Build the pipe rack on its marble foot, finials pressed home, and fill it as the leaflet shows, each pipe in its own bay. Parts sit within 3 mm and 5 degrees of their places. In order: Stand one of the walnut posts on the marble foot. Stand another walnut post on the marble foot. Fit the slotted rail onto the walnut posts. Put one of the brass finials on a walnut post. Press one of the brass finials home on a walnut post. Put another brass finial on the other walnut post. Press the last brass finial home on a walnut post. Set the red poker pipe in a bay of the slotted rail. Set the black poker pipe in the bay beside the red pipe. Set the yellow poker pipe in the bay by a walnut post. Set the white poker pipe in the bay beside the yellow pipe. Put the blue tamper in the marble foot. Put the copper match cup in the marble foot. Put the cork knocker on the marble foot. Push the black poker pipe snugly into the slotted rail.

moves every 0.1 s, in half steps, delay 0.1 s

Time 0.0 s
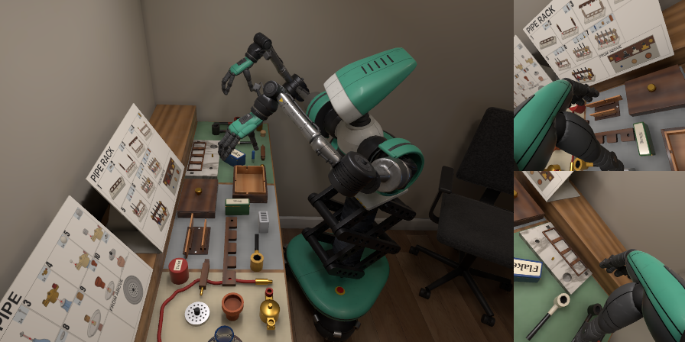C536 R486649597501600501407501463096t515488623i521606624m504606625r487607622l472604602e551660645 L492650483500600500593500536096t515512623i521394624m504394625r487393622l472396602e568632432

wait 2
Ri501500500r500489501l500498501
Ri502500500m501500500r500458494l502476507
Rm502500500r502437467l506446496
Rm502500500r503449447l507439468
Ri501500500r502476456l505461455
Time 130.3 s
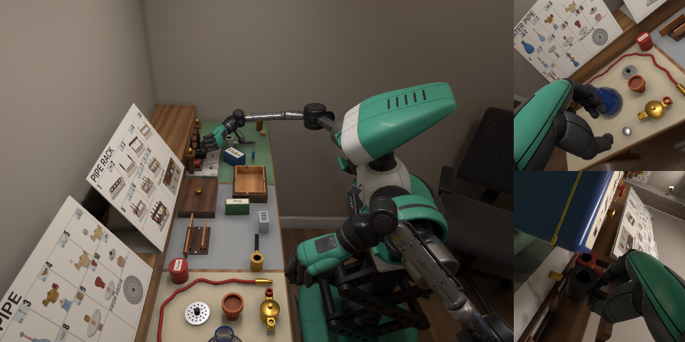C536 R446698553408537485516498401003t516535624i516561625m507545562r490543556l478541551e566665578 L534652365501600500600499505031t515476624i523430625m506430625r490459566l479461559e617654330

R480498499
R486498500
hold
hold
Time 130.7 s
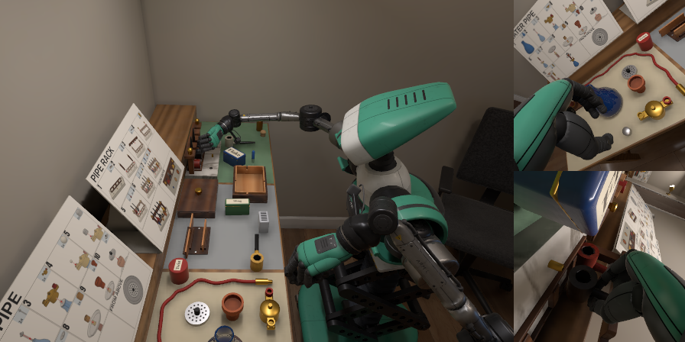C536 R442698553408537485516498401003t516535624i516561625m507545562r490543556l478541551e563666576 L534652365501600500600499505031t515476624i523430625m506430625r490459566l479461559e617654330

hold
hold
R501500502499500498500
R501502502
R500504500496500498500
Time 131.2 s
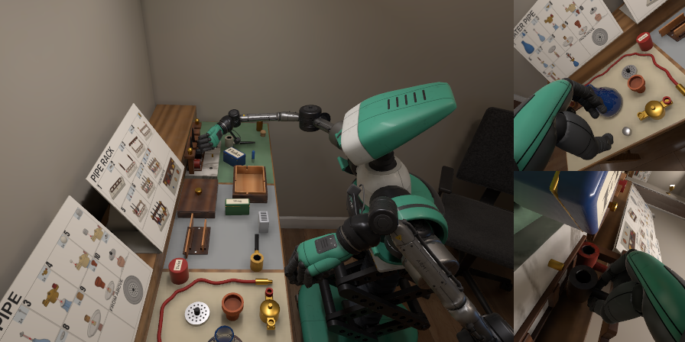C536 R443698553408537485516498401003t516535624i516561625m507545562r490543556l478541551e563666576 L534652365501600500600499505031t515476624i523430625m506430625r490459566l479461559e617654330

R500506500494500499500
R500508500496500498500
R500508500
R500508500
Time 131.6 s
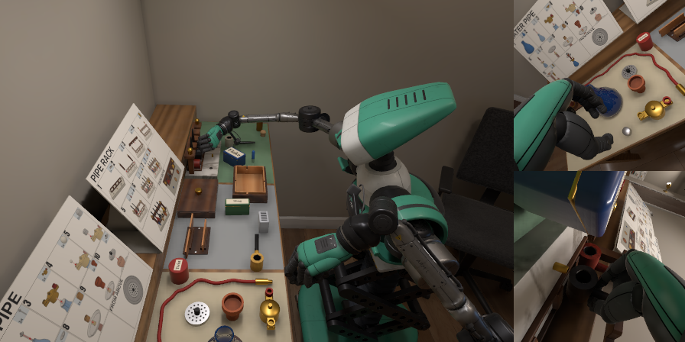C536 R442700553409538484516495401003t516535624i516561625m507545562r490543556l478541551e562667576 L534652365501600500600499505031t515476624i523430625m506430625r490459566l479461559e617654330

R500508500
hold
R500502500
hold
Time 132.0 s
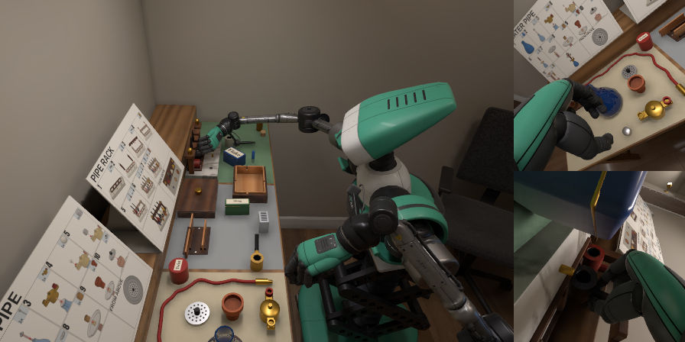C536 R442701553409538484516495401003t516535624i516561625m507545562r490543556l478541551e562667576 L534652365501600500600499505031t515476624i523430625m506430625r490459566l479461559e617654330

hold
Rt500506498i501494498
Rt500499500i500499500
Ri500501500
Rt500499500i500502500
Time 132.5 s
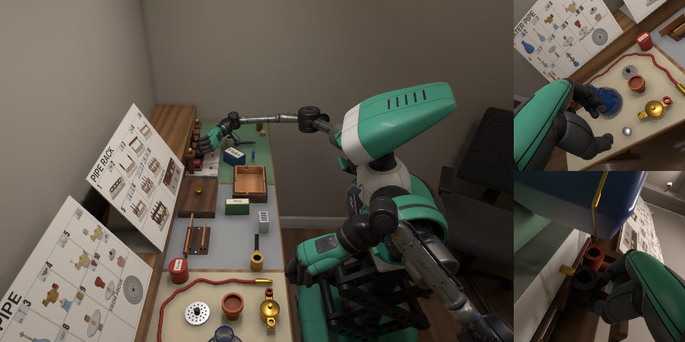C536 R442701553409538484516495401005t516533624i516562625m507545562r490543556l478541551e562667576 L534652365501600500600499505031t515476624i523430625m506430625r490459566l479461559e617654330

Rt500499500
hold
R506498501
R513494501
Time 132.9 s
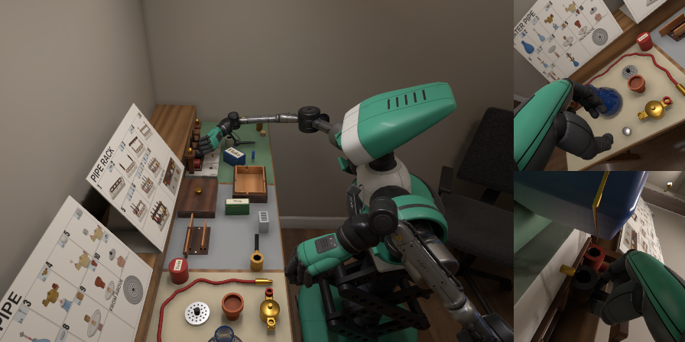C536 R443701553409538484516495401007t516533624i516563625m507545562r490543556l478541551e562667576 L534652365501600500600499505031t515476624i523430625m506430625r490459566l479461559e617654330

R527486504t500498500i500499500m500499502r500499501l500499501
R540478507m500499504r500499502l500499502
R550468510500498500500t500498500i499500500m500499506r500498506l500499503
R552462507r500500505
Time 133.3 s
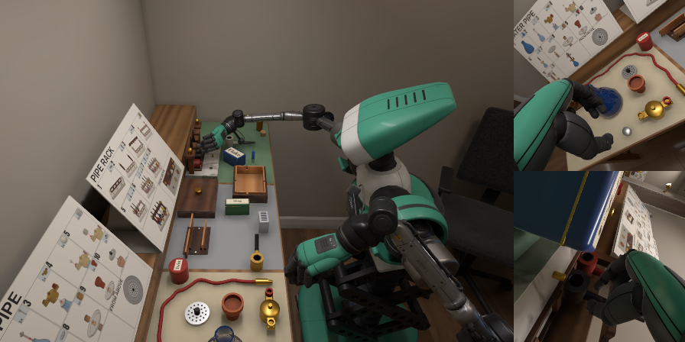C536 R450697554409538484516496401008t516531624i516563625m507544566r490542558l478540553e570665580 L534652365501600500600499505031t515476624i523430625m506430625r490459566l479461559e617654330

R551464491499494498500t499494500i499505500r500499503l501499505
R549474468501486494500i500505500m499500502r500500502
R546484439501478490500m499500502r500500502l501499504
R542494415502470484500m499500502r500500502l500500502
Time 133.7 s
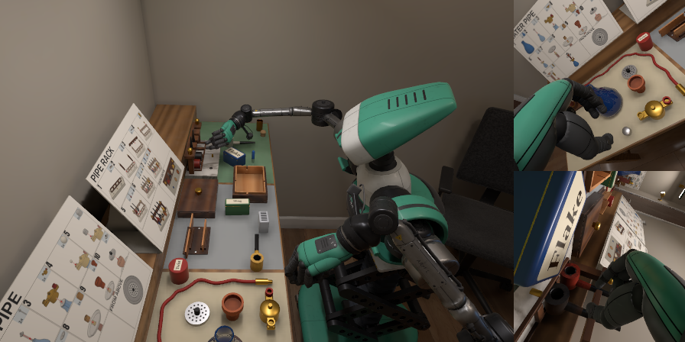C536 R460692549412541477523495403015t515525624i515568625m506544570r490541563l479539558e577662583 L534652365501600500600499505031t515476624i523430625m506430625r490459566l479461559e617654330

R542502399501464483500m500500502r500500502
R538504394502462482500m500500502r500500502l500500501
R538504394502462482500m500500502
R539502391505462482500m500500502r500499501
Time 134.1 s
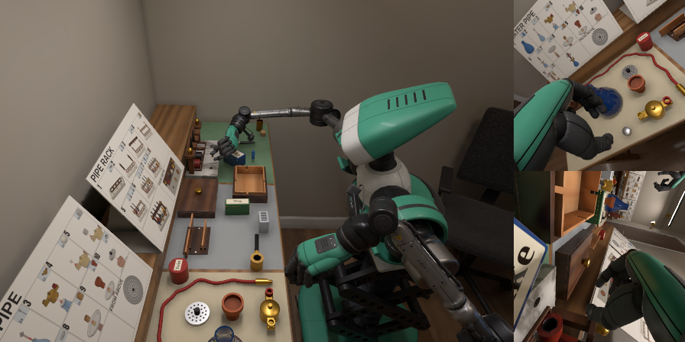C536 R469693528426552458546493411016t515525624i515569625m506544572r490541565l479539560e573662581 L534652365501600500600499505031t515476624i523430625m506430625r490459566l479461559e617654330

R539504391505464482500m500500502r500499501e459496484
R539504391506464484500m500500502
R540504393506464484500
R539502391509462485500
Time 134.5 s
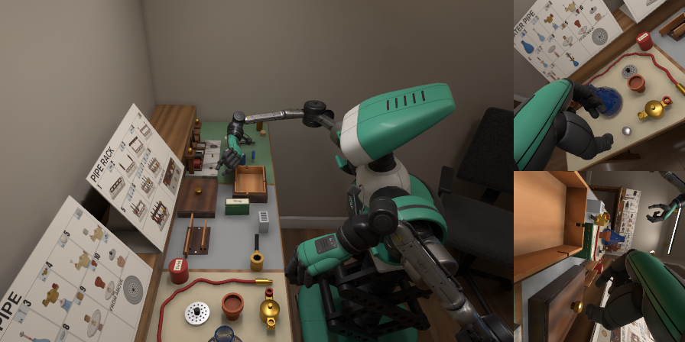C536 R479694503447562443567490427016t515525624i515569625m506543574r490540566l479539560e564662578 L534652365501600500600499505031t515476624i523430625m506430625r490459566l479461559e617654330

R539504391509462485500
R538504389510464486500
R538504389510464486500
R539502388513464487500
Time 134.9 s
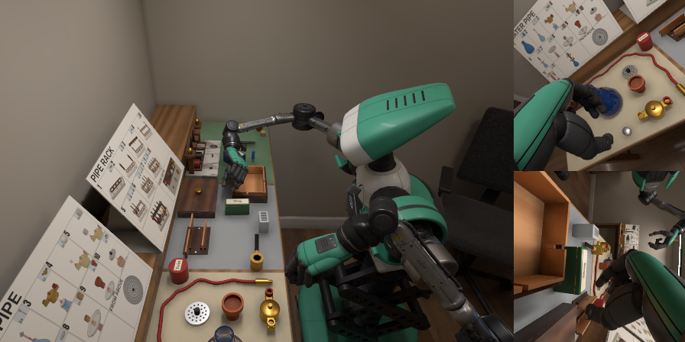C536 R488695481469571437583488445016t515525624i515569625m506543574r490540566l479539560e552662569 L534652365501600500600499505031t515476624i523430625m506430625r490459566l479461559e617654330

R541504390513462487500e431490431
R539504388512464490500
R539504388512464490500
R541506387515464490500
